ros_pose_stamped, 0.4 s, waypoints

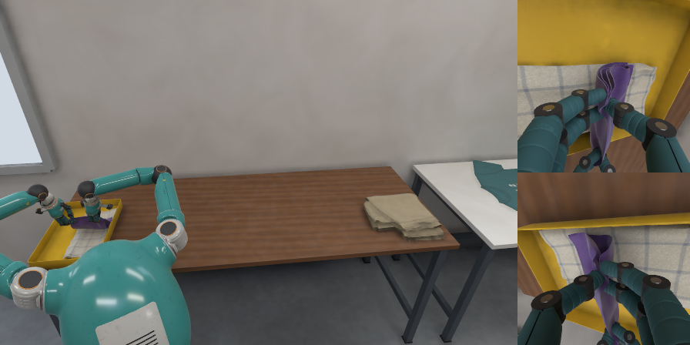R 518 -12 901, 41 -2 -91, -80 47 -38, 0, tips 0 -8 145, 12 4 146, -12 3 147. L 564 91 902, 28 -31 -91, 86 -34 39, 0, tips 0 8 145, 12 -6 145, -12 -5 147. Base. Camera -899 2 1877, 72 -45 -52, -53 -85 0
right_pose: {position: {x: 0.5175, y: -0.0125, z: 0.9014}, orientation: {x: -0.499, y: 0.840, z: -0.119, w: 0.176}}
right_gripper: {position: 0.0000}
right_thumb: {thumb_x: 0.0000, thumb_y: -0.0078, thumb_z: 0.1453}
right_index: {index_x: 0.0115, index_y: 0.0041, index_z: 0.1459}
right_middle: {middle_x: -0.0115, middle_y: 0.0032, middle_z: 0.1474}
left_pose: {position: {x: 0.5643, y: 0.0909, z: 0.9022}, orientation: {x: 0.819, y: 0.532, z: 0.034, w: 0.214}}
left_gripper: {position: 0.0000}
left_thumb: {thumb_x: 0.0000, thumb_y: 0.0079, thumb_z: 0.1452}
left_index: {index_x: 0.0115, index_y: -0.0055, index_z: 0.1453}
left_middle: {middle_x: -0.0115, middle_y: -0.0051, middle_z: 0.1470}
base: {forward: 0.0000, left: 0.0000, turn_left: 0.000}

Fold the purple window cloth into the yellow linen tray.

right_pose: {position: {x: 0.5064, y: -0.0064, z: 0.8863}, orientation: {x: -0.495, y: 0.839, z: -0.134, w: 0.182}}
right_thumb: {thumb_x: 0.0000, thumb_y: 0.0176, thumb_z: 0.1302}
right_index: {index_x: 0.0115, index_y: -0.0139, index_z: 0.1358}
right_middle: {middle_x: -0.0115, middle_y: -0.0192, middle_z: 0.1348}
left_pose: {position: {x: 0.5529, y: 0.0969, z: 0.8873}, orientation: {x: 0.814, y: 0.532, z: 0.045, w: 0.230}}
left_thumb: {thumb_x: 0.0000, thumb_y: -0.0178, thumb_z: 0.1295}
left_index: {index_x: 0.0115, index_y: 0.0115, index_z: 0.1365}
left_middle: {middle_x: -0.0115, middle_y: 0.0169, middle_z: 0.1348}
base: {forward: -0.0001, left: -0.0001, turn_left: 0.000}
